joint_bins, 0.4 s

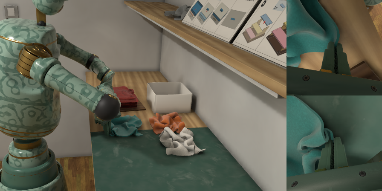R joints 75 33 -98 122 -153 93 -70, 370 -84 14, 10 10 -99, -69 -71 -14, 3. L joints 66 31 -83 118 98 -115 -16, 375 92 31, 0 0 -100, -67 74 0, 3. Torso joints 272. Base. Camera 232 -1400 693, 21 92 -35, 98 -20 5

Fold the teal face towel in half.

136 134 135 139 134 138 135 10 137 132 129 139 134 126 149 0 128 128 128 128
